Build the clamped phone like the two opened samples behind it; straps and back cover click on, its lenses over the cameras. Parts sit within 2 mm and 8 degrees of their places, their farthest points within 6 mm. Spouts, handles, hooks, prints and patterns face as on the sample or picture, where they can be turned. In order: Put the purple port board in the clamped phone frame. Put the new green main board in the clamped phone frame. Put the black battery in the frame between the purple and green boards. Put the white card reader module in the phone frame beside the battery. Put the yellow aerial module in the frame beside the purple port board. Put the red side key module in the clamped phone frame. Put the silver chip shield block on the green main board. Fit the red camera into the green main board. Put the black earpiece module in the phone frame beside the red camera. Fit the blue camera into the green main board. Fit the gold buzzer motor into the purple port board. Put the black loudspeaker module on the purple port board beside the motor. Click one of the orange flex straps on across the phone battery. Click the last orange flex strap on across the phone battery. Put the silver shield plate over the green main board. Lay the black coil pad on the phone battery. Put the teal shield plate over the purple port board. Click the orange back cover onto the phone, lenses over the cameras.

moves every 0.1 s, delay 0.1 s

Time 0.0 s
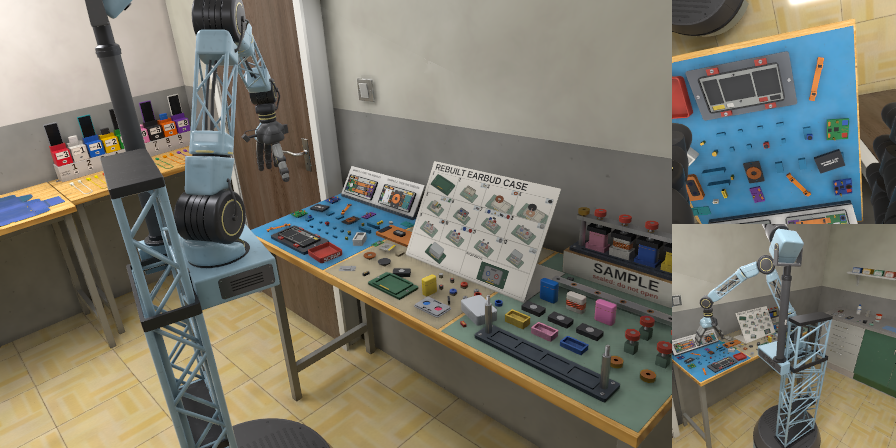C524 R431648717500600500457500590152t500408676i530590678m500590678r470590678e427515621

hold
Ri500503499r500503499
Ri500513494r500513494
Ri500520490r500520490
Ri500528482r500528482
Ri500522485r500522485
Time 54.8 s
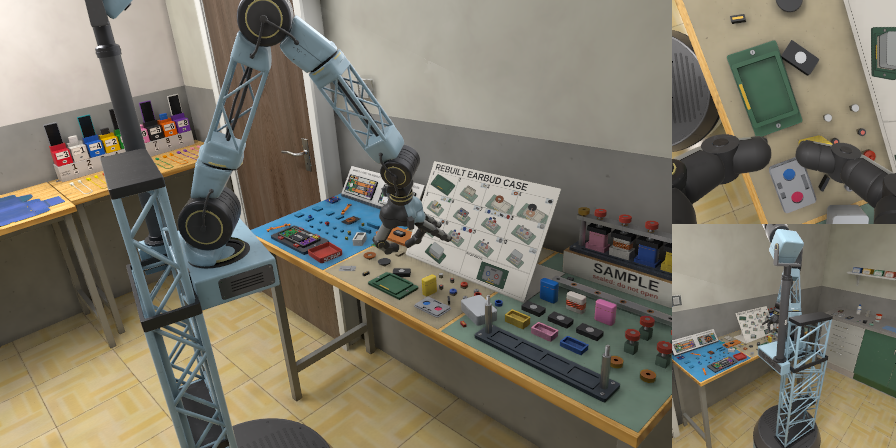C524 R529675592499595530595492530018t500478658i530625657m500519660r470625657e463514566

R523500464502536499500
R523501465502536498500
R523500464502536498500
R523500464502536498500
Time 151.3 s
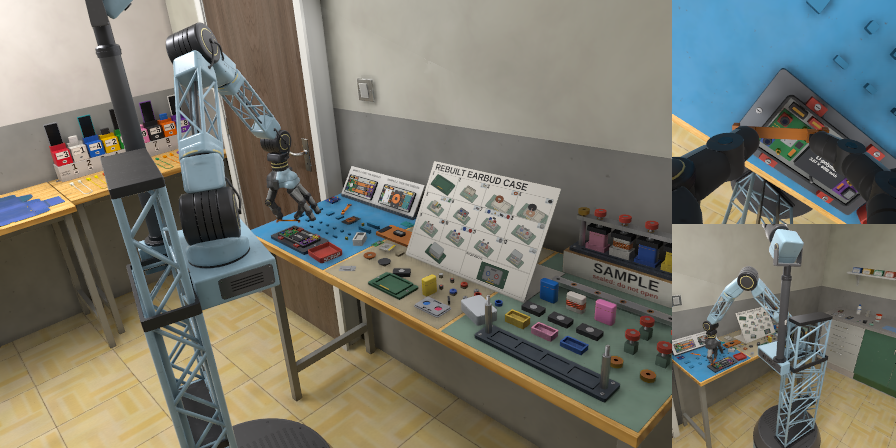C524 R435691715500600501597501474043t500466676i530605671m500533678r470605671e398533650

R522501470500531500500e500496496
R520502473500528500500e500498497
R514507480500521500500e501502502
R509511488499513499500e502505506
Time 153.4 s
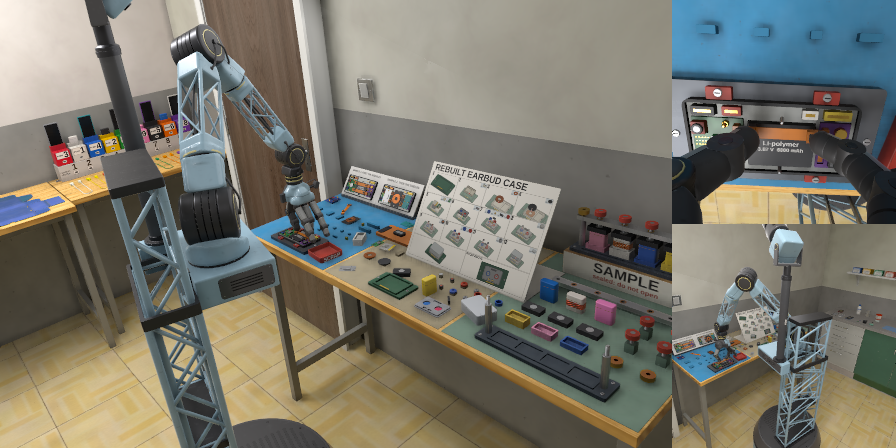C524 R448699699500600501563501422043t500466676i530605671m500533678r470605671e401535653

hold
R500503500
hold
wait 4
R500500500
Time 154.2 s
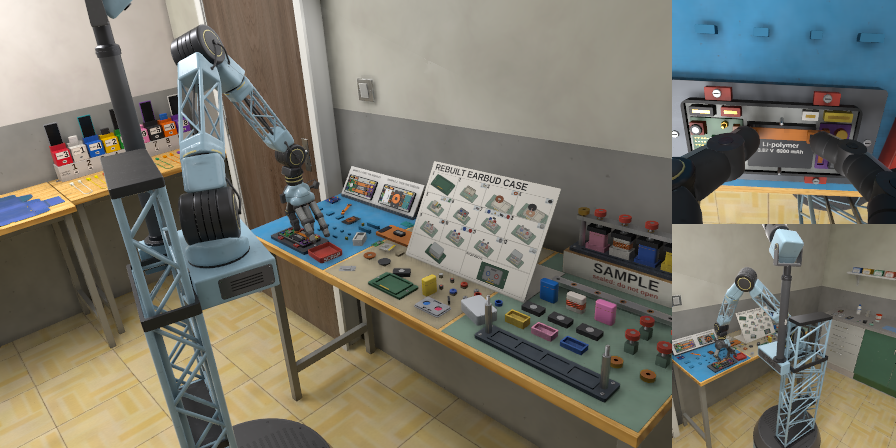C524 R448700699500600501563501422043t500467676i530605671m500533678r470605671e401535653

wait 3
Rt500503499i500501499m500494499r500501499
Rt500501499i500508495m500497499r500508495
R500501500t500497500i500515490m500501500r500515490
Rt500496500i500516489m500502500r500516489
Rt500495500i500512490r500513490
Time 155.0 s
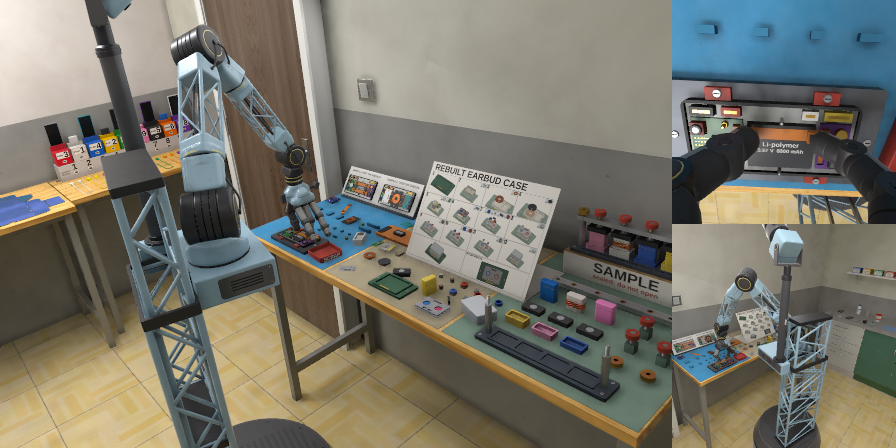C524 R448700699500600501563501422043t500466676i530612667m500533678r470612667e401535653

Rm500503501
R500499500t500495500i500505496m500504501
R500496500
R502490502500502500500t500498501
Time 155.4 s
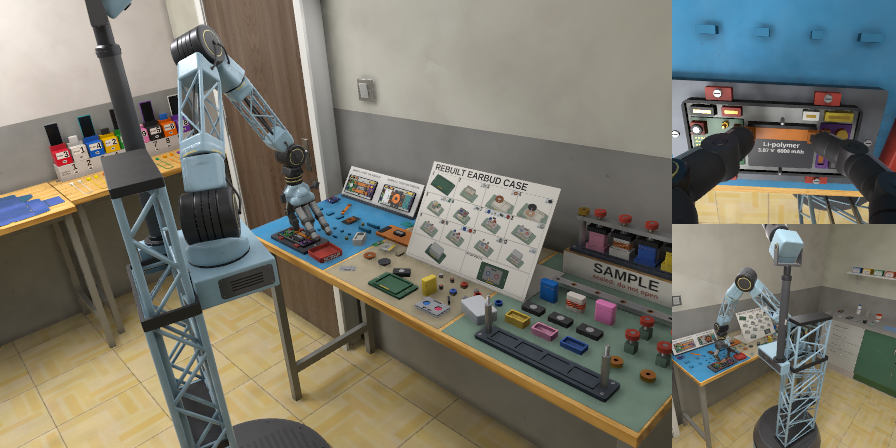C524 R448700699500600501563501422051t500462676i530622660m500536678r470624657e401535653

R506480508500505500500t500501500i500502498m500501500
R513475518500509500500t500501500m500499500
R523479532500516500500
R530487544499522500500
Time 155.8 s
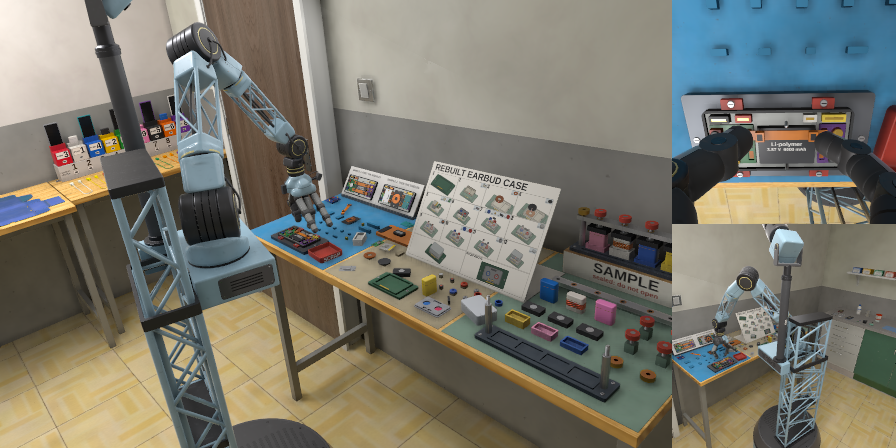C524 R451692704500600501556501417053t500461676i530625657m500537678r470625657e399534651

R535495551499526500500
R537499554500527500500
R538501554501528500500
R538501554501528500500
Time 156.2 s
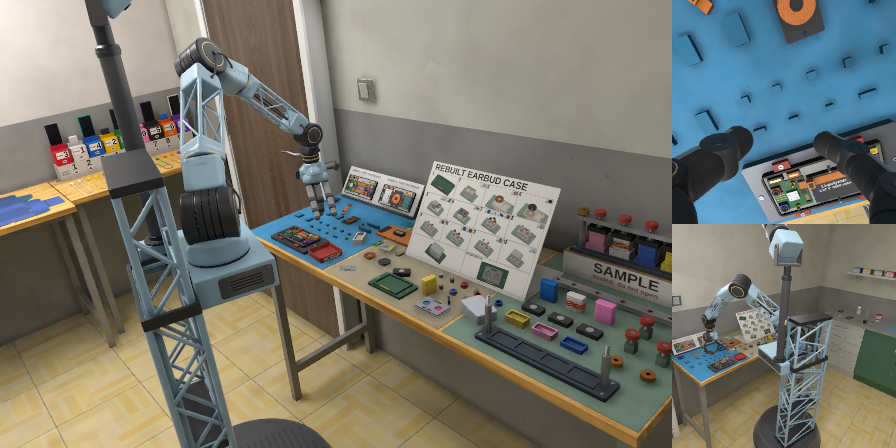C524 R465690724500600500523500403052t500461676i530625657m500536678r470625657e398545662

R538501554500528500500e513546533
R537502553500527500500
R536507551501526500500
R531513544502522500500
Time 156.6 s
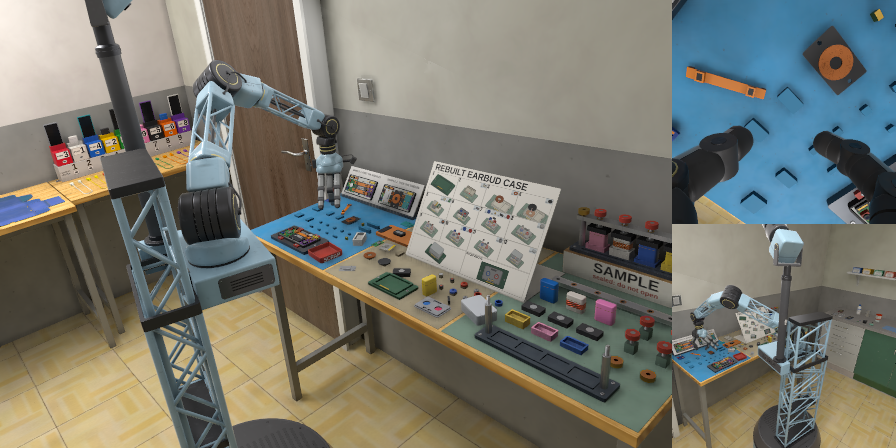C524 R477690743500600499489499401052t500461676i530625657m500536678r470625657e404564676

R523519531502516500500
R514521519501510499500
R506517509
R502510503
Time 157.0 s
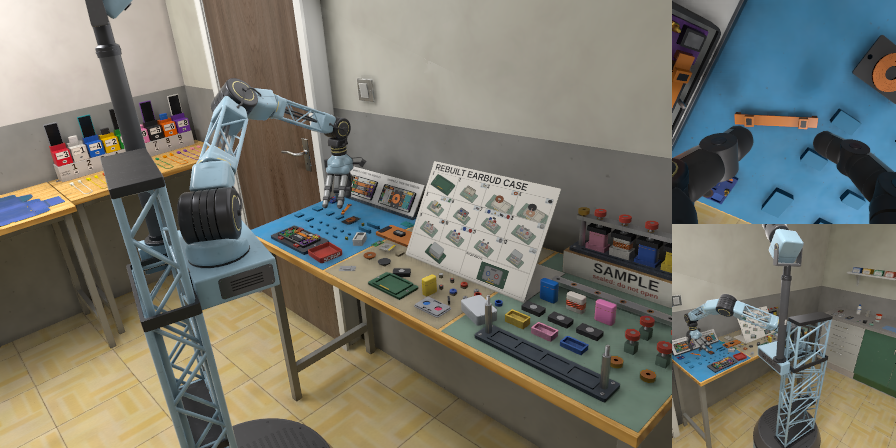C524 R487697758500600499464499407052t500461676i530625657m500536678r470625657e412579684

hold
R500500499501500500500
hold
hold
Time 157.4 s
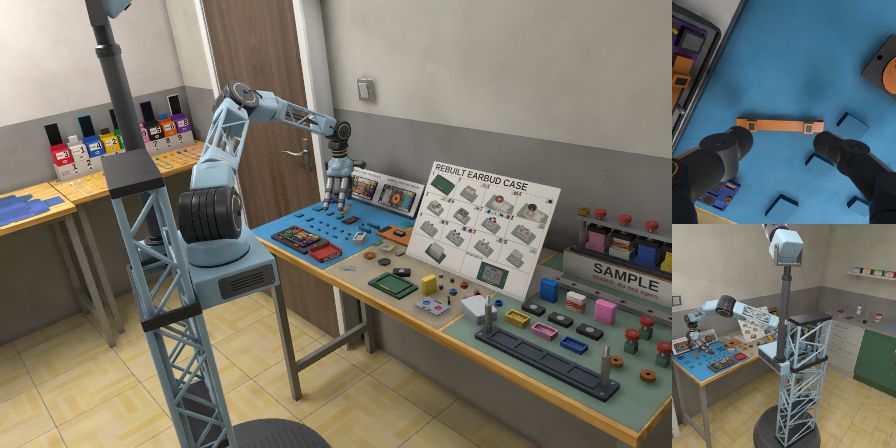C524 R487699758500600500464500407052t500461676i530625657m500536678r470625657e413581684

R500503500
R500507500
R500510500
R500510500501500500500
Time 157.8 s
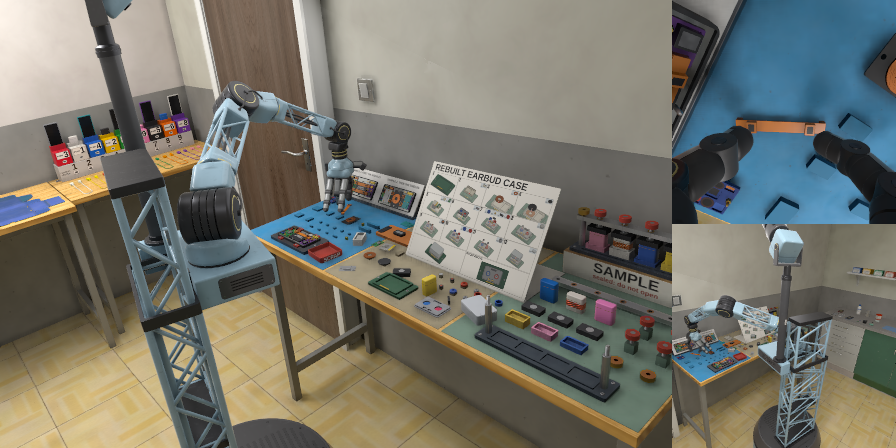C524 R487701758500600500464500407052t500461676i530625657m500536678r470625657e413582685

R500508500
R500505499
R500502500
R500501500
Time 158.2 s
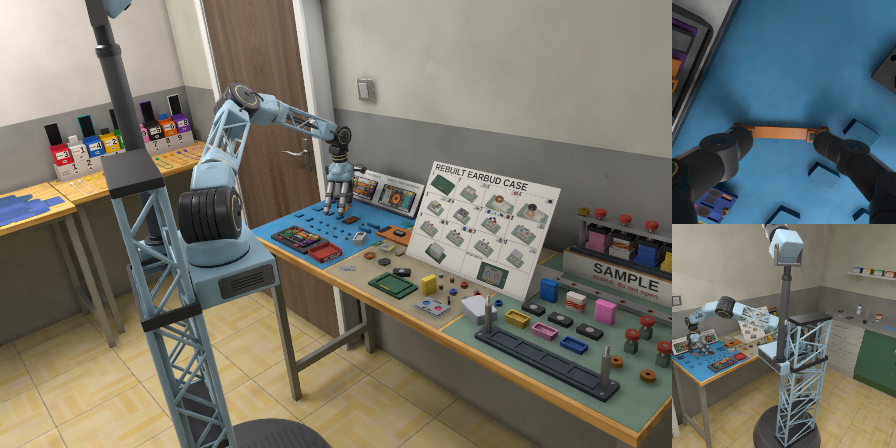C524 R487704758500600501464501407052t500461676i530625657m500536678r470625657e414583685

Rt500502500m500498500
Rt500505500m500495500
Rm500495500
Rt500505500m500495500
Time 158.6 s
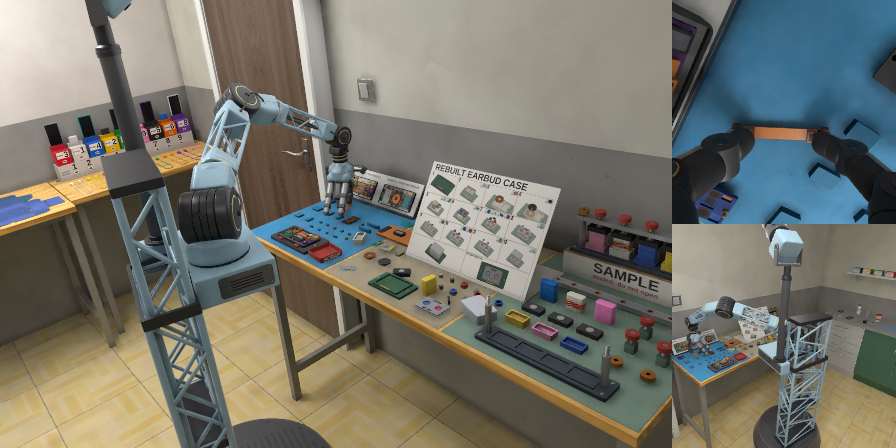C524 R487704758500600501464501407047t500463676i530625657m500534678r470625657e414583685

Rt500505500m500495500
Rt500499500m500495500
Rt500501499m500497499
Rt500505499i500495504m500493498r500498502
Ri500493506r500494505
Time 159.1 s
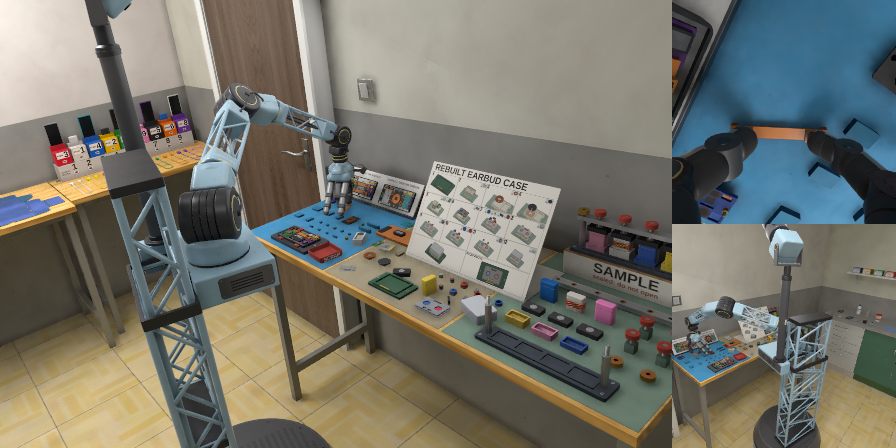C524 R487704758500600501464501407043t500464676i530625657m500530679r470625657e414583685

Ri500493506r500492506
Rt500505499i500492506r500493506
Ri500492506r500492506
Ri500492506r500492506
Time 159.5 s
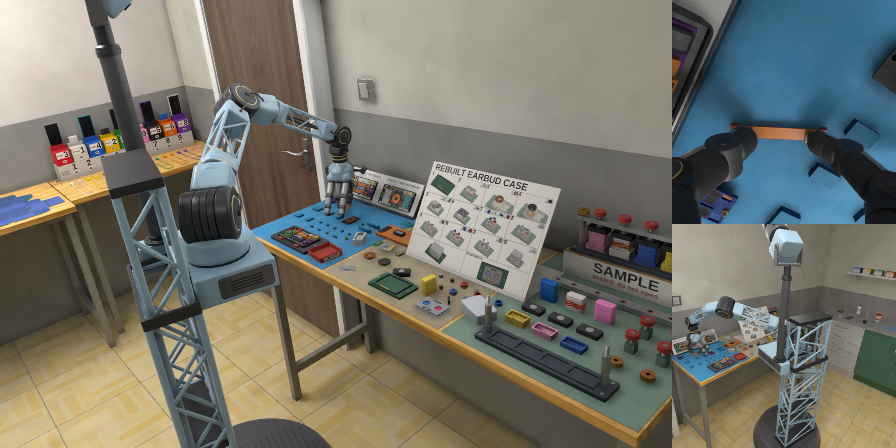C524 R487704758500600501464501407043t500465676i530617663m500531678r470617663e414583685

Ri500492505r500496503
R500498499r500497502
R499494499
R496485495500498500500i500498501e492490497
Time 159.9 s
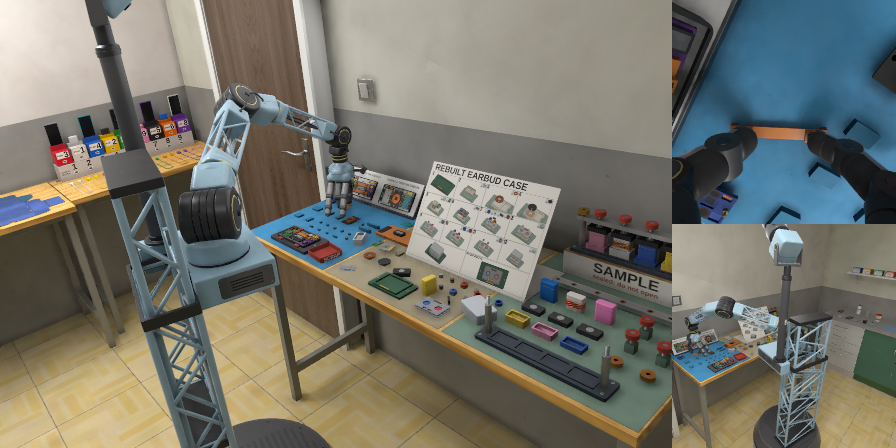C524 R487704758500600501464501407043t500465676i530609669m500531678r470611668e414583685

R491473488500494500500
R483468476500488500500r500498501
R473470462500482500500
R464480450499477500500
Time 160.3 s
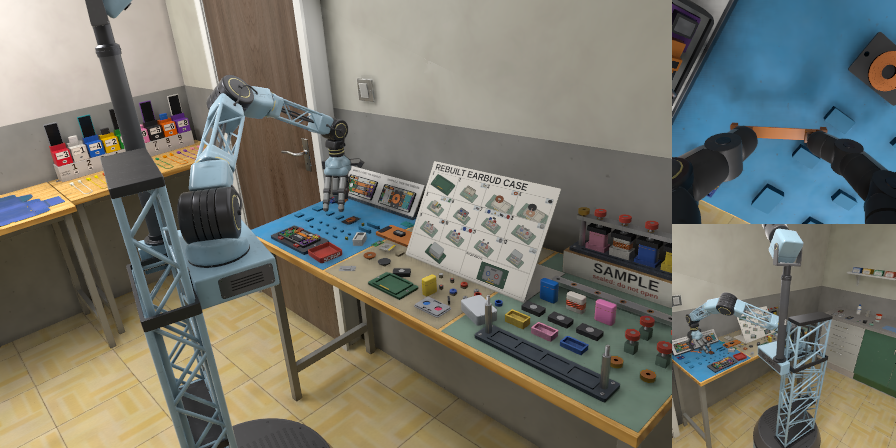C524 R484695754500600501471501404043t500465676i530606670m500531678r470609669e409574681

R459489444499474500500r500498501
R458497442499473500500
R459500442499473500500e480457466
R459500442499473500500
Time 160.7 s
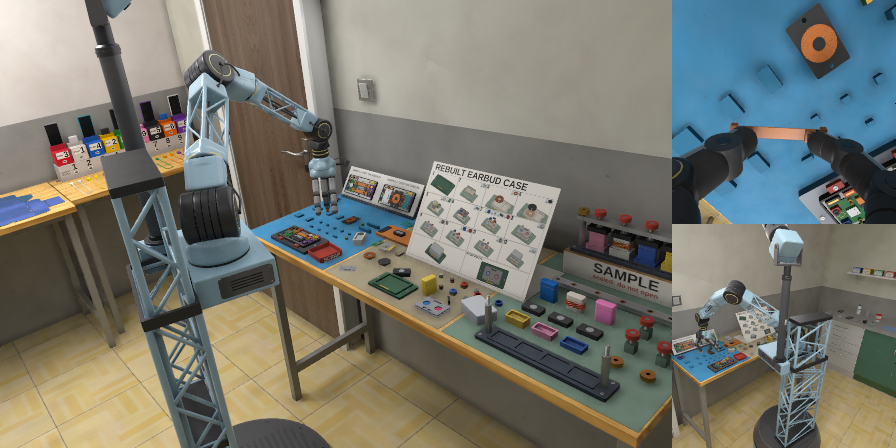C524 R469690733500600502505502400043t500465676i530606670m500531678r470607670e400553669

R458499442499473500500
R459500443499473500500
R461501444499474500500
R466506453498478500500
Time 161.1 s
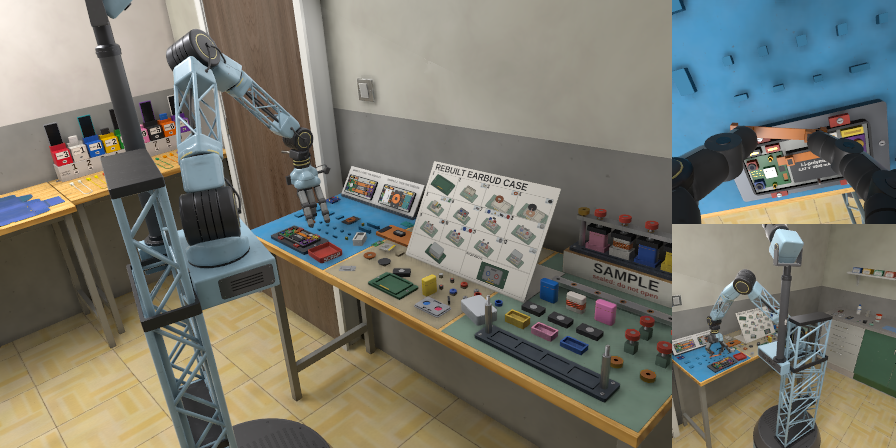C524 R453690710500600502542502409043t500465676i530606670m500531678r470606670e396536654

R475512465498484500500
R485515479499490500500
R493514491
R498508497
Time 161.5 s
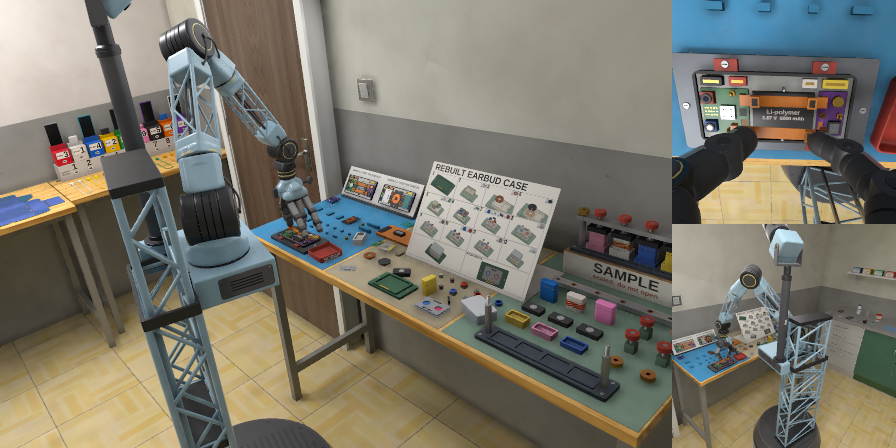C524 R442694695501600501563501422043t500465676i530606670m500531678r470606670e396530646

hold
hold
hold
R501502499
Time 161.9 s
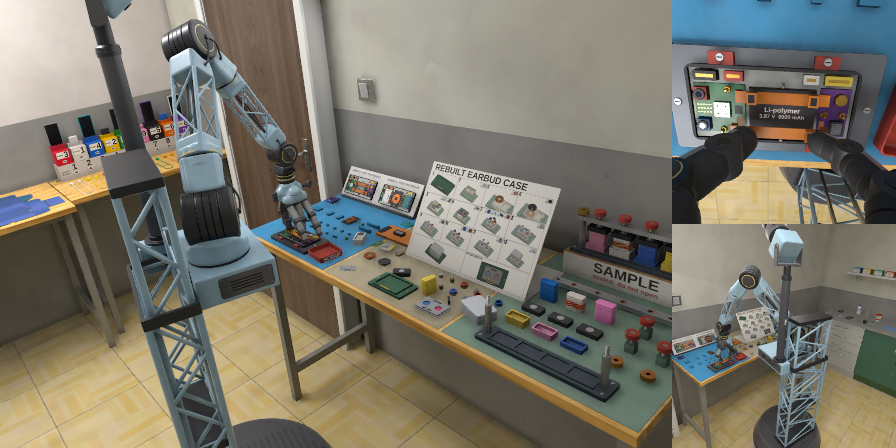C524 R442696694500600501563501422043t500465676i530606670m500531678r470606670e397531647

R501505499
R501507499500501501500
R500506500
R500504500
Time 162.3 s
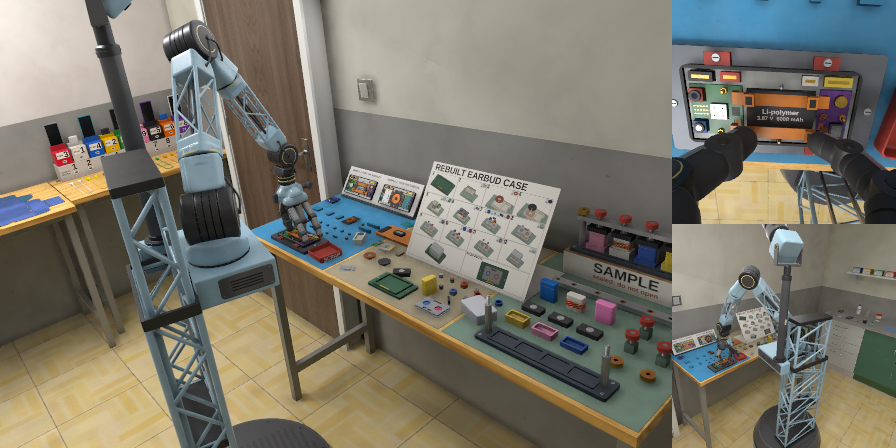C524 R442698694500600501563501422043t500465676i530606670m500531678r470606670e398531648

R500503500
hold
R501502500
R500502500
